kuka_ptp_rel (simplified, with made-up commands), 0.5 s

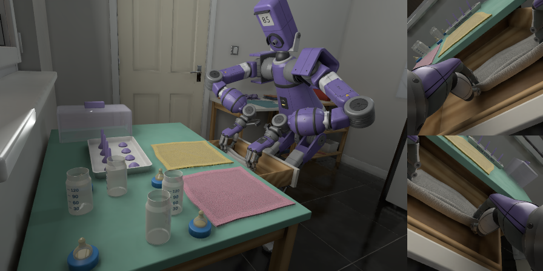R joints 108 10 -124 115 -156 86 -55, 406 34 708, 7 0 -100, 100 1 7, 4, tips 16 43 122, 20 62 126, 3 61 125, -13 55 122. L joints 55 69 -67 130 4 -61 80, 405 229 709, 7 0 -100, -100 -1 -7, 5, tips 17 -40 123, 22 -60 126, 4 -60 126, -12 -54 122. Torso joints 355. Base. Camera 1076 985 1142, -46 -84 -30, -89 46 7

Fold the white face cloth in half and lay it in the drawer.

R: PTP_REL {A1 -0.03, A2 0.01, A3 -0.02, A4 0.16, A5 -0.04, A6 0.15, A7 0.08}
R: GRIP(22.8)
R: SET_thumb({thumb_x -3.9, thumb_y -39.4, thumb_z 14.6})
R: SET_index({index_x 1.3, index_y 22.8, index_z 7.9})
R: SET_middle({middle_x -0.3, middle_y 13.3, middle_z 3.7})
R: SET_ring({ring_x 0.0, ring_y 8.7, ring_z 0.1})
L: PTP_REL {A1 -0.11, A2 -0.01, A3 -0.01, A4 0.01, A5 -0.13, A6 0.00, A7 0.07}
L: GRIP(22.7)
L: SET_thumb({thumb_x -4.5, thumb_y 39.2, thumb_z 13.9})
L: SET_index({index_x 0.5, index_y -24.2, index_z 6.9})
L: SET_middle({middle_x -0.5, middle_y -13.8, middle_z 4.4})
L: SET_ring({ring_x 0.0, ring_y -11.4, ring_z -0.1})
